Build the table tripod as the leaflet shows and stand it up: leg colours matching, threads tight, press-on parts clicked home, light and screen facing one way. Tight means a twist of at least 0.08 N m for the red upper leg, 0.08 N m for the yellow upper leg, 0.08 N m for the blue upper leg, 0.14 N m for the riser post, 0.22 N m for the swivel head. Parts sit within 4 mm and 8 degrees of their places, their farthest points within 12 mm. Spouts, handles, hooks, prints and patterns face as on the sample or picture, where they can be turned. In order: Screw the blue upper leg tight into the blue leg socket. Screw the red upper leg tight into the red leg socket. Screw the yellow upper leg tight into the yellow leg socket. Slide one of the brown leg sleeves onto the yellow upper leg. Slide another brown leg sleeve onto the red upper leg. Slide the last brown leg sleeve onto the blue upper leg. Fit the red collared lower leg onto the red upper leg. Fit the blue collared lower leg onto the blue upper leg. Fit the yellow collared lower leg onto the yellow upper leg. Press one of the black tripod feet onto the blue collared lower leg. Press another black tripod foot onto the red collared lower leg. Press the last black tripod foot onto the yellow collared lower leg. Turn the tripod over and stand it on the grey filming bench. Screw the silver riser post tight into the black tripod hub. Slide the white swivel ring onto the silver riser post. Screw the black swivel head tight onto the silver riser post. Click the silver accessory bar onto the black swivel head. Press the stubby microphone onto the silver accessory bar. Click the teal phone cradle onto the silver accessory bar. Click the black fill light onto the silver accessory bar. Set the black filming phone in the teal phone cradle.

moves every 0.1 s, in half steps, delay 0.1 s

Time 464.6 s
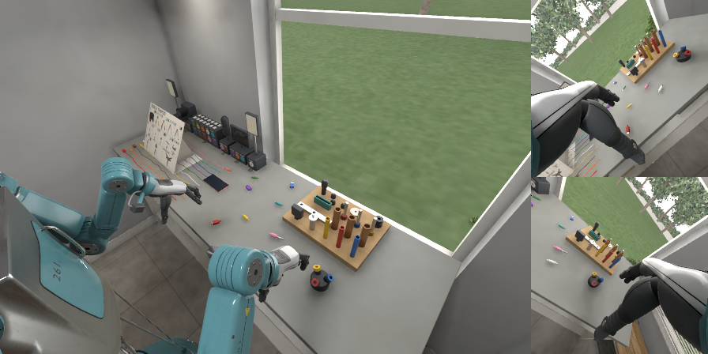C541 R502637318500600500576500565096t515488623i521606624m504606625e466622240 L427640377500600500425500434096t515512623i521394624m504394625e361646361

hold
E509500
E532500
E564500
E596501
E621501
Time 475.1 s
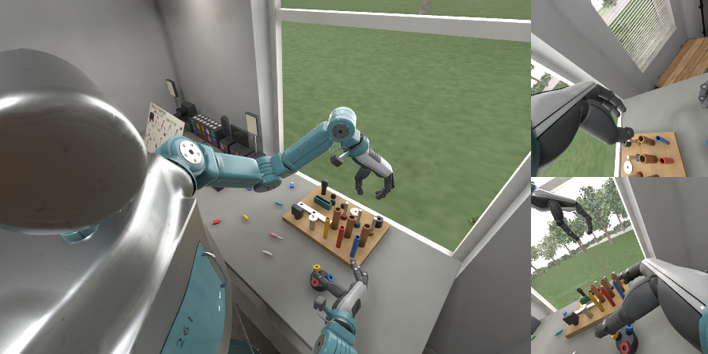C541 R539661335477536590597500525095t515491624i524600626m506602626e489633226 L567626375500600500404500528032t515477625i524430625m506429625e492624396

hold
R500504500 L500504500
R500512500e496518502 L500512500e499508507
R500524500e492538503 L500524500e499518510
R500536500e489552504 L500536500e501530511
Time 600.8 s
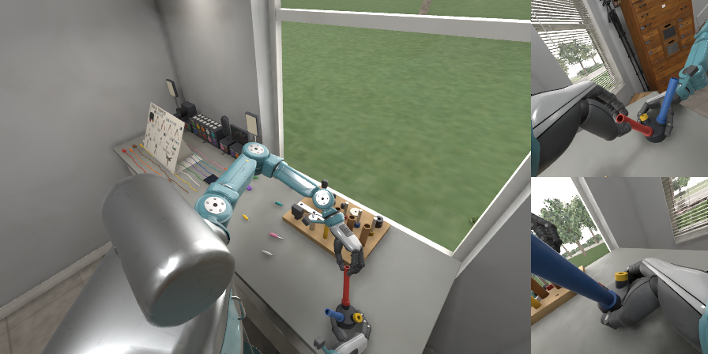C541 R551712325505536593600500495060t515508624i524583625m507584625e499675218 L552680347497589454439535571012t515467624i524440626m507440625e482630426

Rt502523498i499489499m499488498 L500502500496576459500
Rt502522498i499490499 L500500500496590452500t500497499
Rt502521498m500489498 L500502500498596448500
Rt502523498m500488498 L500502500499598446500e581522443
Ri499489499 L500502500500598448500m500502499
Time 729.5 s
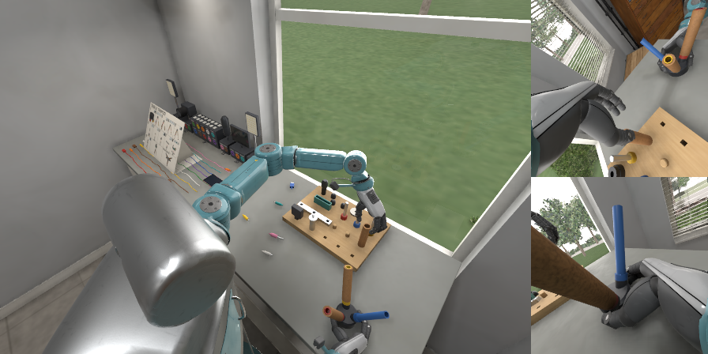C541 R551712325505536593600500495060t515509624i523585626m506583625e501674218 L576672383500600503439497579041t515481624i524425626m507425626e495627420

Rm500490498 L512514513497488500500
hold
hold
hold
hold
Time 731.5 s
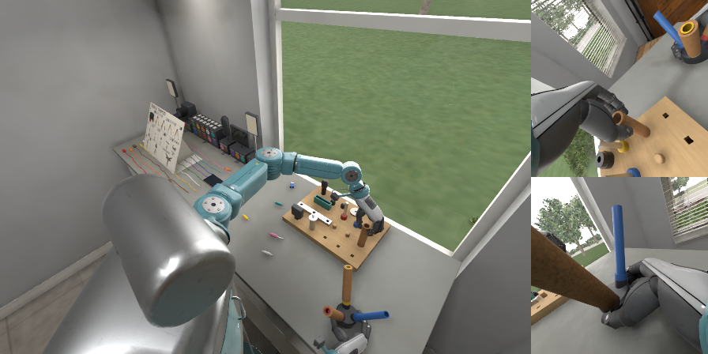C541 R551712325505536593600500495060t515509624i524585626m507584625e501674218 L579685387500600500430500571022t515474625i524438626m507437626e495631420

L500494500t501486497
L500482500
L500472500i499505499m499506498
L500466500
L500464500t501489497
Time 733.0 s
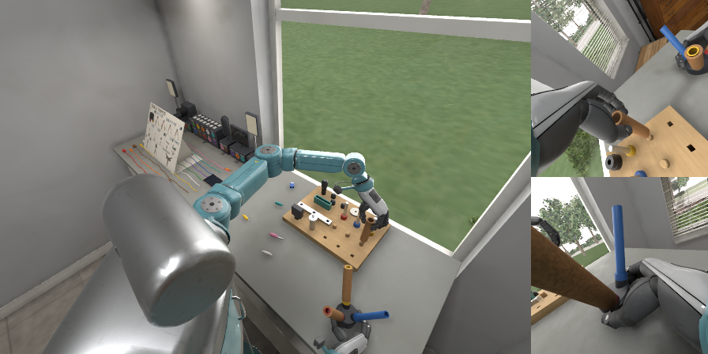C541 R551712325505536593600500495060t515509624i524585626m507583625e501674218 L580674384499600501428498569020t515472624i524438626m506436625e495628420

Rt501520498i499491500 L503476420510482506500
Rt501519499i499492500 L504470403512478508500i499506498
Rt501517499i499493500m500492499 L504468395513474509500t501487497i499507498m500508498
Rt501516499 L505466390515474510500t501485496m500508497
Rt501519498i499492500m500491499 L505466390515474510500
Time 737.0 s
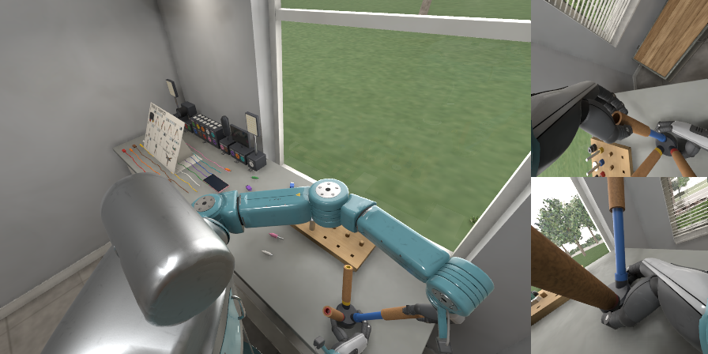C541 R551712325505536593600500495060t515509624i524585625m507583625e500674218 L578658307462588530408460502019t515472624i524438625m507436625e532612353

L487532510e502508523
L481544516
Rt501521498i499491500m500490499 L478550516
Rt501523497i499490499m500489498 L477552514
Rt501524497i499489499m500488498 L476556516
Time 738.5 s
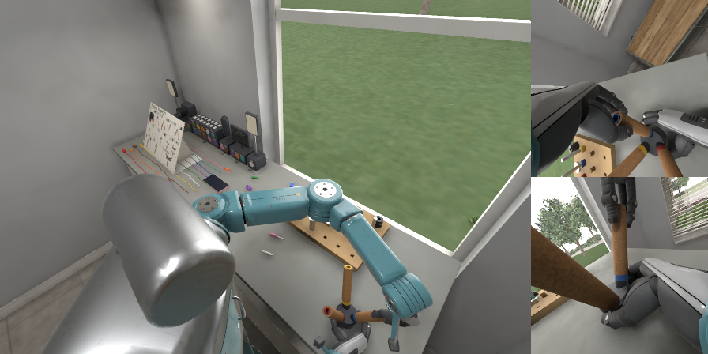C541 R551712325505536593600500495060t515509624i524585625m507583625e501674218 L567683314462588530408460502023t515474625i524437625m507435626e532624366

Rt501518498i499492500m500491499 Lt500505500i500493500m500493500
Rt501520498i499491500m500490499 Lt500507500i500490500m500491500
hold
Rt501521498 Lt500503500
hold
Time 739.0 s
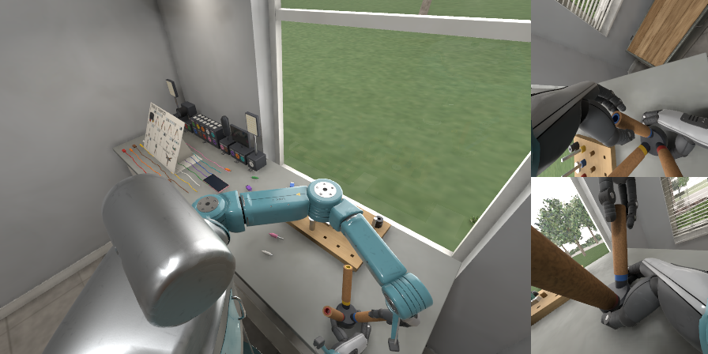C541 R551712325505536593600500495060t515509624i523585626m507583625e501674218 L567683314462588530408460502040t515481625i524426625m507425626e532624366

hold
hold
hold
L501494498
L505486497
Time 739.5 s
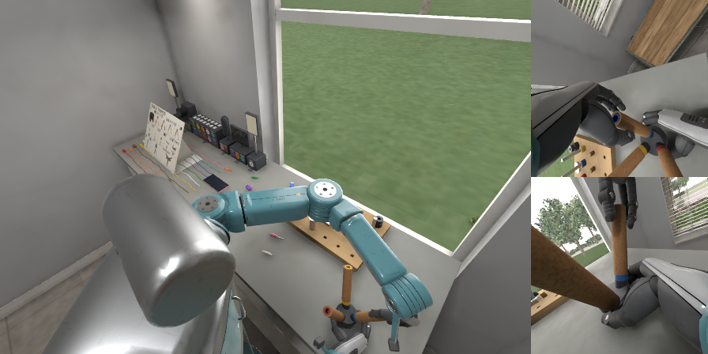C541 R551712325505536593600500495060t515509624i523585626m507584625e501674218 L567683314462588530408460502041t515481625i524426625m507425626e532624366

L510476498
L513470503498502499500
L513470522497504497500
L512472542495506496500e491480545
L508478565492508493500
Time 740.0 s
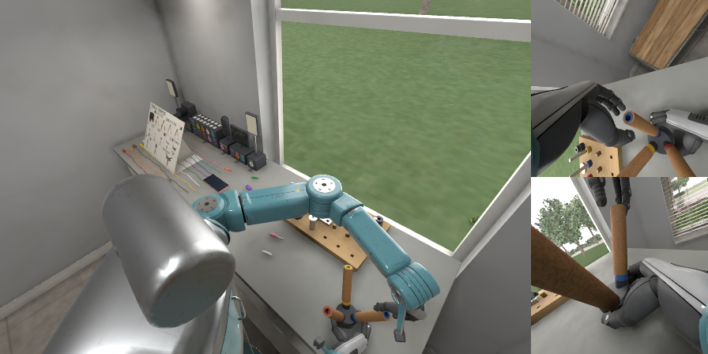C541 R551712325505536593600500495060t515509624i523585626m507584625e501674218 L570676316464589529408461504041t515481625i524426625m507425626e532622368

L506486585491510492500
L502496602491512492500
L498500612488512492500
L496502618487512491500e434506610
L496502618488514490500e425504602
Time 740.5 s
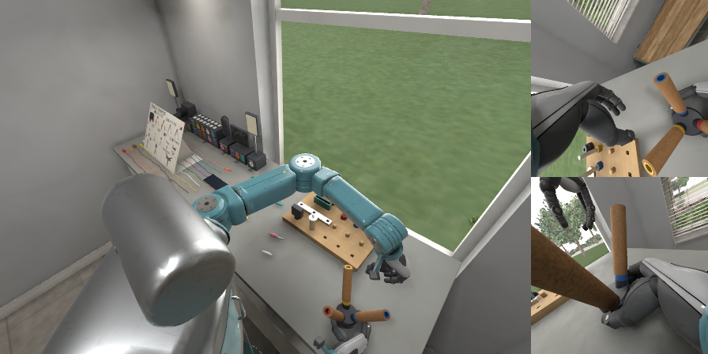C541 R551712325505536593600500495060t515509624i523585626m507584625e500674218 L571674342474594524406469517041t515481625i524426625m507425626e523621393

L497500616489514491500e419506591
L497502616489512491500
L499502618489512491500
L497504616488512492500
L499502618487512491500
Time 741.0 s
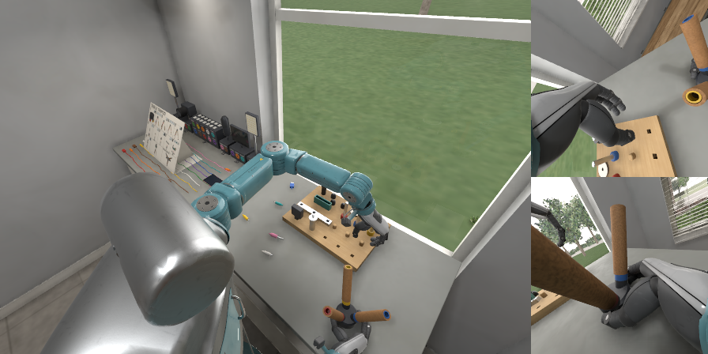C541 R551712325505536593600500495060t515509624i523585626m507584625e500673218 L571674373485598516407480532041t515481625i524426625m507425626e501623416

L498502619488514490500
L498502619489514491500
L499502615489514491500
L498506607489512491500
L497512595492510491500
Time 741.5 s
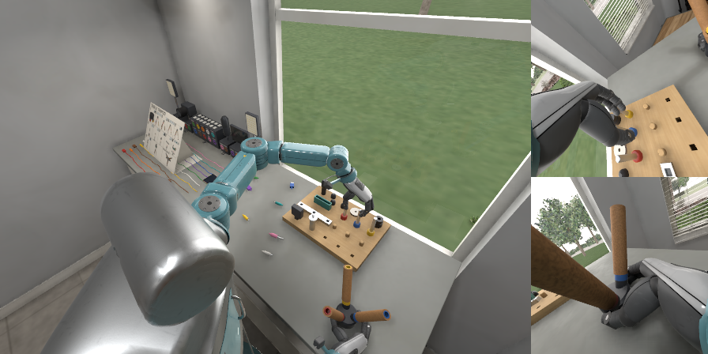C541 R551712325505536593600500495060t515509624i523585626m507584625e500673218 L571675404495600505411493544041t515481625i524426625m507425626e483624426

L499512578494508492500
L499512560495508496500
L500514537497506497500
L501514517
L500506506
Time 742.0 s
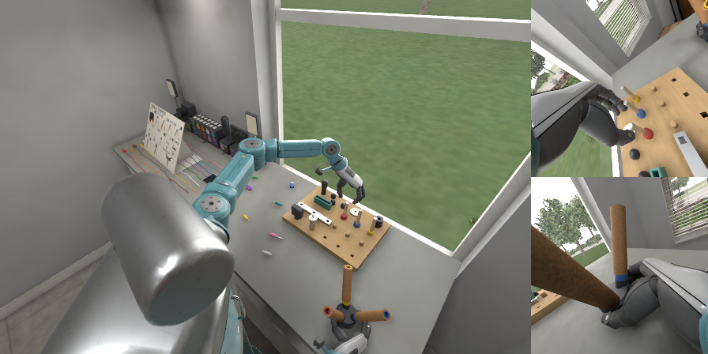C541 R551712325505536593600500495060t515509624i523585626m507584625e500673218 L571678420500600500414500550041t515481625i524426625m507425626e481625426

Ri500490500m499489498 L499502502
hold
hold
Rt501523497m500488498
Rt501524497i499489499
L501506498
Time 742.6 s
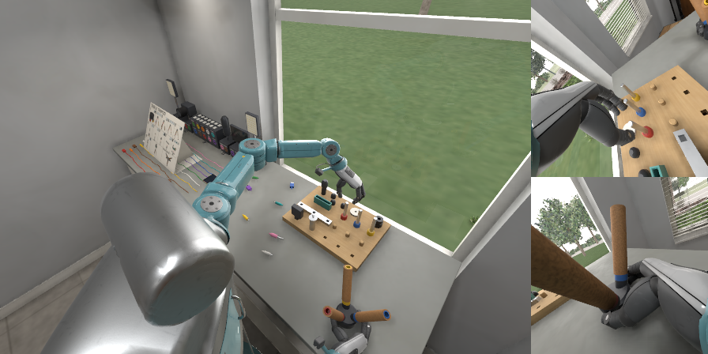C541 R551712325505536593600500495060t515509624i524585626m507583625e500674218 L571679421500600500414500550041t515481625i524426625m507425626e481625426

L501514498
L500528500
Rt501522497i499490499m499489498 L500542500
L501556498
Rt501521498i500491500m499490498 L501568498
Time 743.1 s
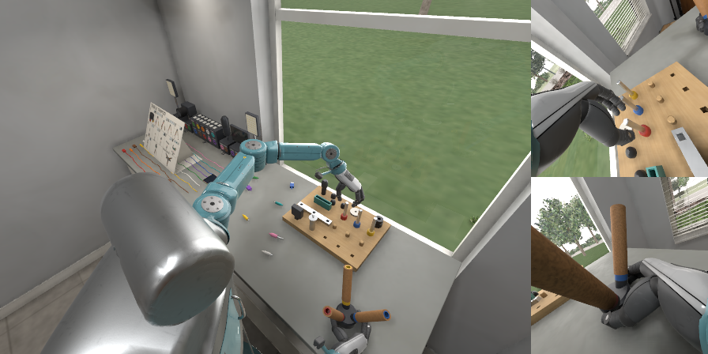C541 R551712325505536593600500495060t515509624i524585626m507583625e500673218 L571685421500600500414500550041t515481625i524426625m507425626e482627426

Rt501520498 L498572499
Rt501519498i500492499 L499568502e515512495
Ri499492499 L500554500
L502538501t500496500i500503500m500504500
L498526499t500493500i500505500m500506500
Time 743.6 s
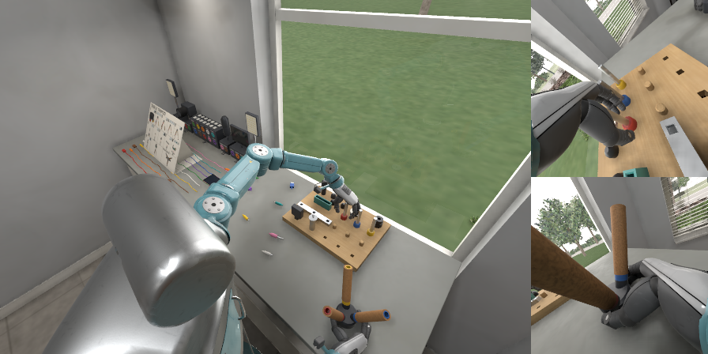C541 R551712325505536593600500495060t515509624i524585625m506583625e501674218 L571701421500600500414500550041t515481625i524426625m507425626e485631425

Rt501518499i500492500m500491499 L498514499i500505500m500506500
Rt501517499 Lt500495500i500505500m500506500
Lt500495500i500505500m500506500
Rt501519498 Lt500496500i500505500m500506500
Rt501521498i499491500m499490499 Lt500495500i500505500m500506499
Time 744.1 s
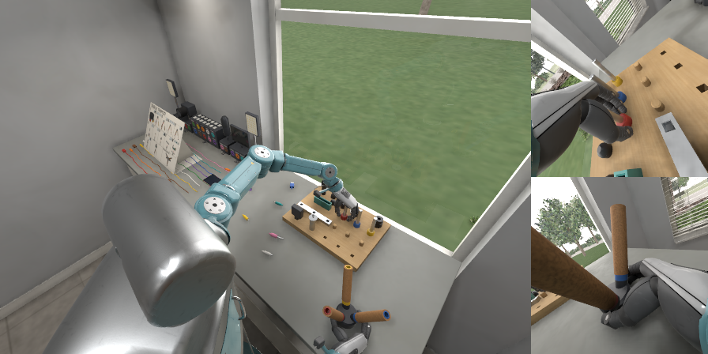C541 R551712325505536593600500495060t515509624i524585625m507583625e501674218 L571706421500600500414500550025t515473625i524433625m507434626e486632424

Rt501522497m499489498 Lt500500499i500505500m500501499
Li499506500
Ri499490499m500489498 L500498500t500492498i499503499m500505498
L500494500t501481496i498506498m499510497
L499484502t502476493i498508496m499512496
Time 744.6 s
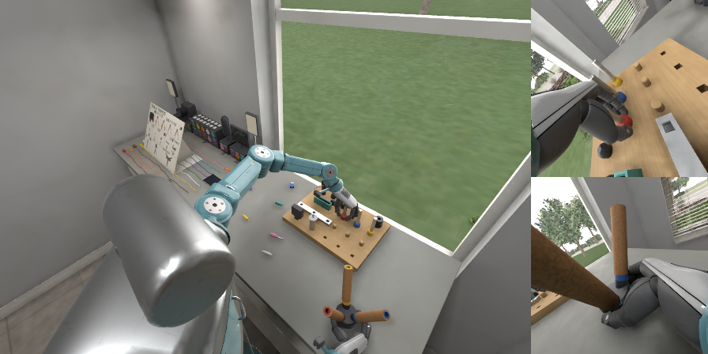C541 R551712325505536593600500495060t515509624i524585626m506584625e501674218 L571706420500600500414500550021t515473624i524438626m507436625e486632424

Rt501519498i500491500m500490498 L500474500i498509497
Ri500492500m500491499 L500464500t502479493i499510496
Rt501517499 L500462500i499510497
L500470500
L501480498
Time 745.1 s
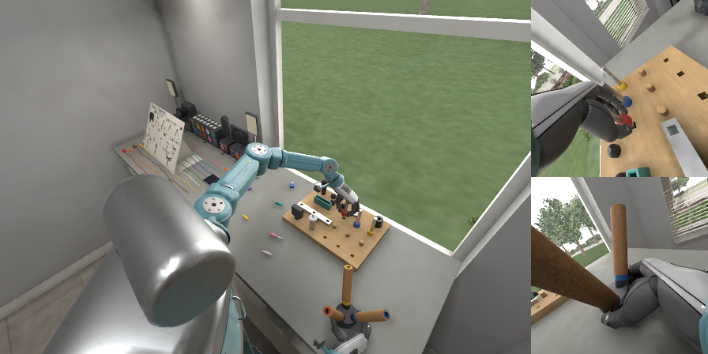C541 R551712325505536593600500495060t515509624i524585626m507584625e501674218 L571698421500600500413500550019t515470624i524438625m506436626e484630425

Rt501519498i499491500m499490498
Rt501521497m499489498
Rt501522497i499490499
hold
L500498500
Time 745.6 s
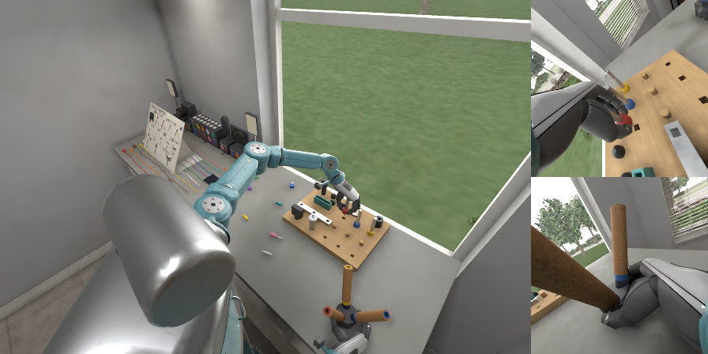C541 R551712325505536593600500495060t515509624i524585626m506583625e501674218 L571696421500600500414500550018t516470624i524438625m506436626e484629425

Rt501520498i499491500m500490498 L498488499
Rt501519499i499492500 L497478497500504500500
Rt501518499m500491499 L490466487503510500500
L484458473504518501500
Rt501521498i500491500m500490499 L477448456507528501500
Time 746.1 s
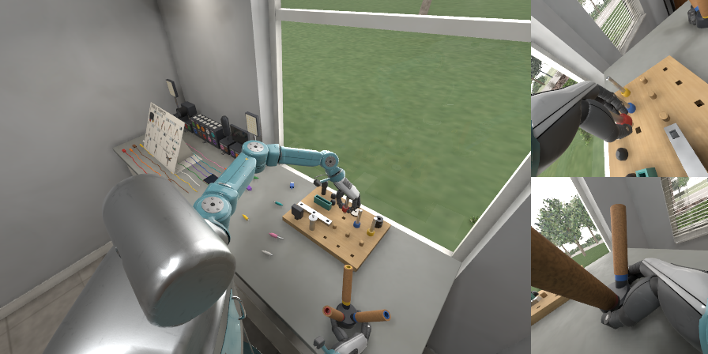C541 R551712325505536593600500495060t515509624i524585626m507583625e501674218 L569690419500600502416499555018t516470624i524438625m506436626e482628426

Rt501523497i499489499m500488498 L467444443510538501500
Rt501524497 L458444427513548500500t501478493i498510497m500513495
L451448416513556500500t501476491i498512496m500514494
Rt501523497 L448452410514560502500t501473490i497513495m499515493
L448452410514562502500t502471489i497514495m499516493
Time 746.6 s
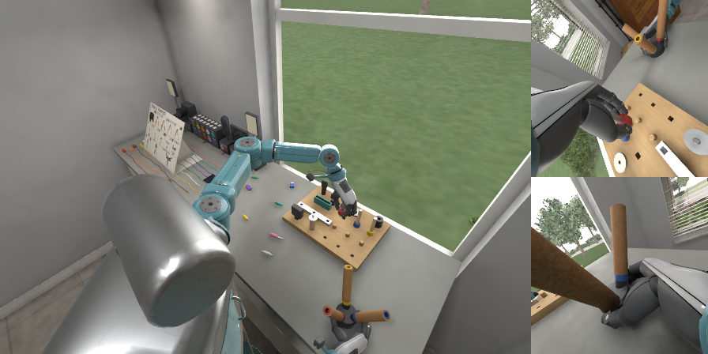C541 R551712325505536593600500495060t515509624i524585625m507583625e501674218 L559676401503599512446491584018t515470624i525438625m507436626e477624428

Rt501522497i499490499m499489498 L446452409514562502500t502472489i497513495
L448454407514562502500
Rt501521498i500491500 L448460405514562502500e536488489
L449464403514562502500e546486484
Rt501519498m500490499 L450466402514560502500
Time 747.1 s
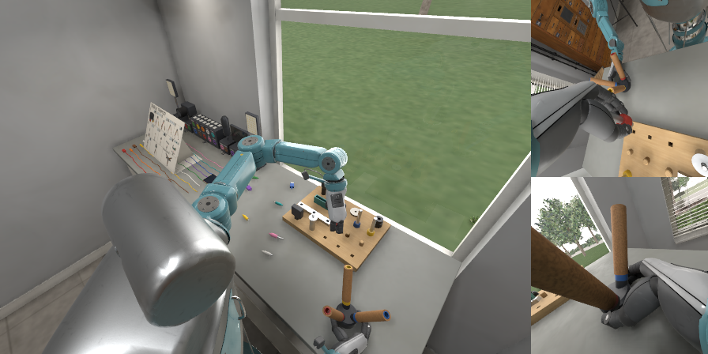C541 R551712325505536593600500495060t515509624i524585625m506583625e500674218 L545664376513597523499477597018t515470624i524438625m507436626e482622426

L451472400514560502500
Rt501520498 L453474399514562502500
L454478397514562502500t501478493i498510497m499513495
L456482398514560502500t501480493i498509497m499512495e589478434
L458488398514560502500t501478493i498510497e590472417
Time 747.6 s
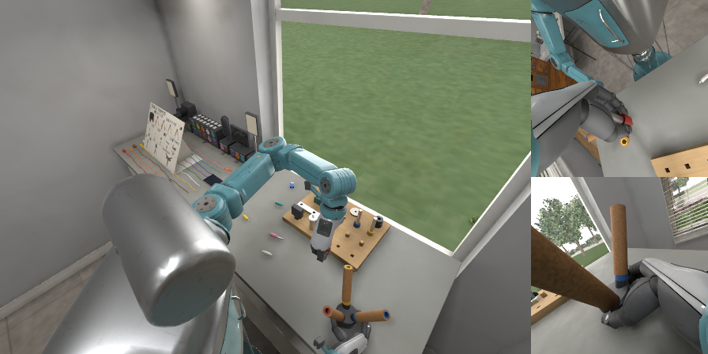C541 R551712325505536593600500495060t515509624i524585626m507584625e501674218 L533656349527593525552464578018t515470624i524438625m507436626e501619416

L464498401516560500500t502476491i498512496m499514494
L470510400514558502500t502473490i498513495m499515493
L479524408514556502500t502472489i498514495m499516493
L487534420513550500500m500516493
L495540438508540499500
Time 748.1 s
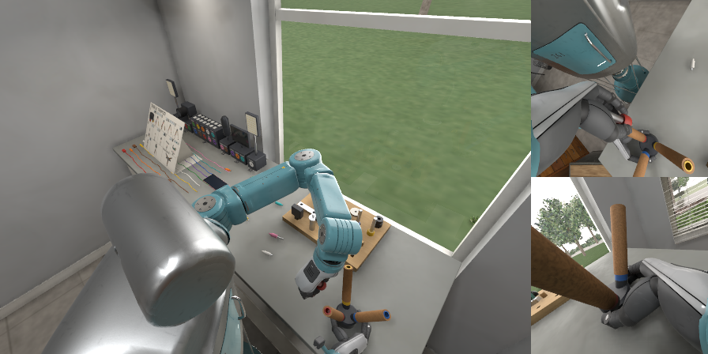C541 R551712325505536593600500495060t515509624i524585626m507584625e500674218 L525659323539590521583456534018t515470624i524438625m505436626e524615390

L501542453506530500500e524512441
L505536473504520501500
L508528488502510501500
L507518498500504500500t501475491i497511496m499514494
L504512501t501480494i498509497m499512495
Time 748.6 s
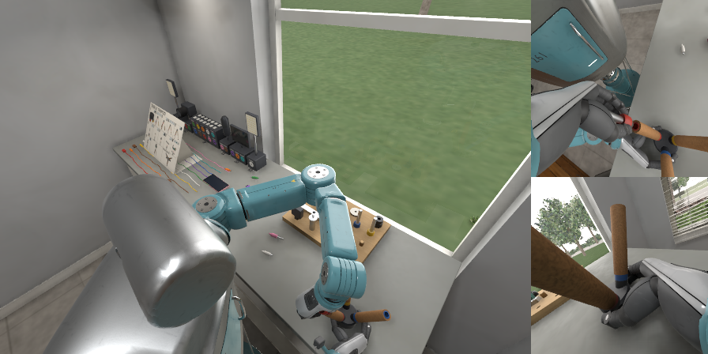C541 R551712325505536593600500495060t515509624i524585626m507584625e501674218 L526668314542589517589456514018t515470624i524439625m506436626e530618376

hold
L502502501m500512495
hold
hold
L500502500
L502504501
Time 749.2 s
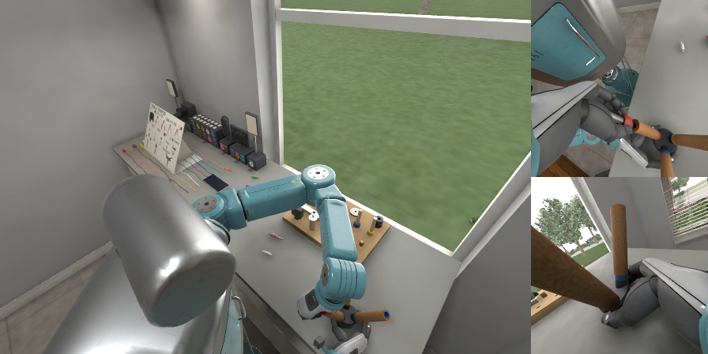C541 R551712325505536593600500495060t515509624i524585626m507584625e501674218 L527669315543589517588455514018t515471625i524439625m506436626e530619376

L502504504501500498500
L502504504
L502504501
L500504500
L502506501
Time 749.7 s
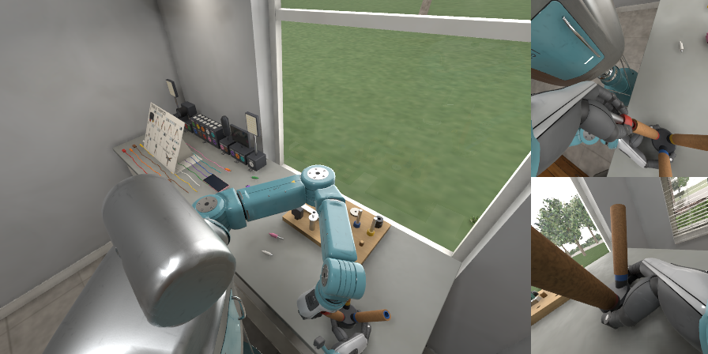C541 R551712325505536593600500495060t515509624i524585626m507584625e501674218 L528670315543589517588454513018t515471625i524439625m506436626e530620376

L502506501
L504506501
hold
hold
L500500500
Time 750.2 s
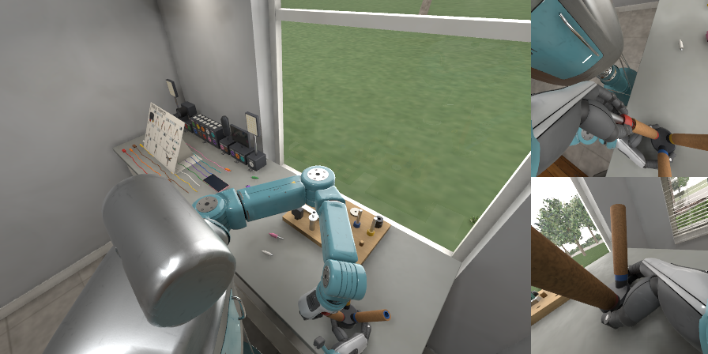C541 R551712325505536593600500495060t515509624i524585626m507584625e501674218 L528672315543589517588454513018t515471625i524439625m506436626e530621377

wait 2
L502504501
L503508503
L505512504
L507516504
L509518505
L509518505
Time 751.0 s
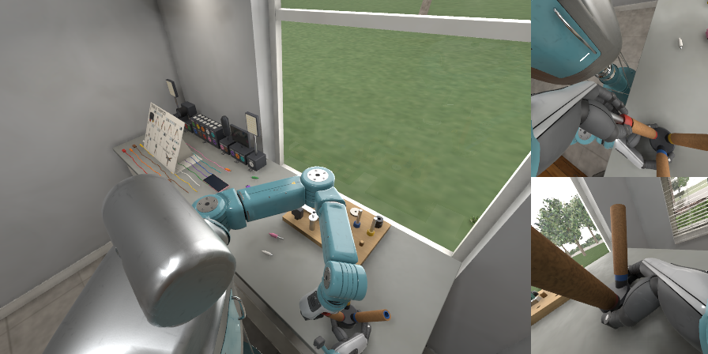C541 R551712325505536593600500495060t515509624i524585626m507584625e501674218 L529674316543589517588454513018t515471625i524439625m506436626e530622377

Ri498490500m500489498 L509520505t501478493
Rt502521498 L513526506501500498500t502475491i498511496m500513495
Rt502522497i498488499m500487497 L515528507t503472489m500514494
Rt502524496i499486499m500486497 L513526506t504470488i497511496
Rt502525496i499485499m500485497
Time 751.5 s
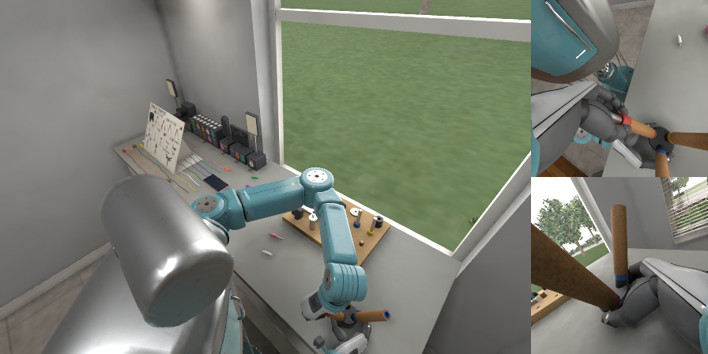C541 R551712325505536593600500494060t515510624i523586626m507585625e501674218 L530676316544588517588454513017t515471624i525440624m506438624e530624378

hold
Rt502523497i499486499m499486497
Rt501521497i499487499
Rt501520497i499488499m500487497
Rt501519498m500488498 L510520506
Rt501518498i499489499 L509514505
L505506504
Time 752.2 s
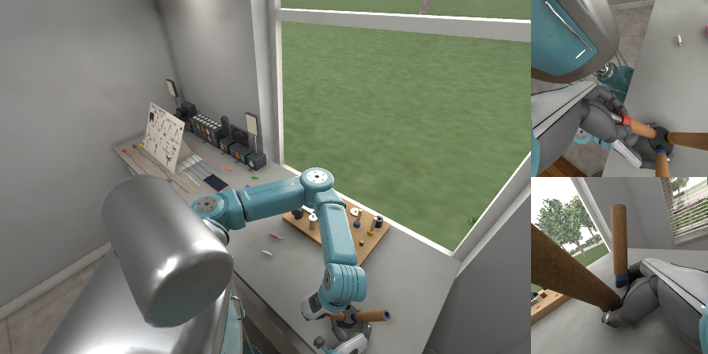C541 R551712325505536593600500494060t515510624i524586626m507585625e501674218 L530676316544588517588454513018t515471624i524440624m506438624e530624378

Rm500489498 L500500500
Rt501518498i499490500 L498496499
L496494499
hold
L498496499
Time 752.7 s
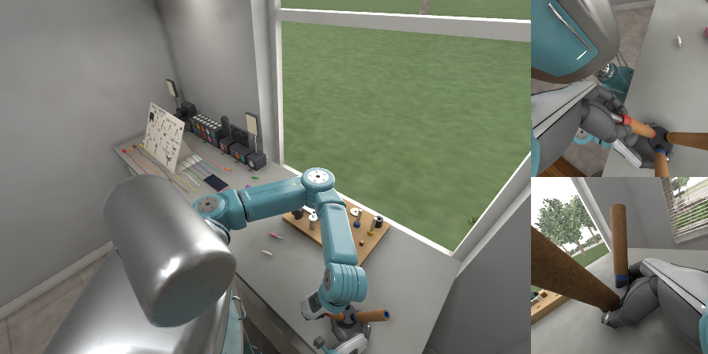C541 R551712325505536593600500495060t515509624i523585626m507584625e501674218 L530676316544588518588454513018t515471624i524439625m506437625e530623377

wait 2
Lt502477493i498509497m499511496
Lt501492498i499503499m500504499
Lt500501500i500499500m500499500
Lt500501500i500499500
Lt500501500i500498500m500498500
Lt500502500i500498500m500498500
Lt500505500i500494500m500495500
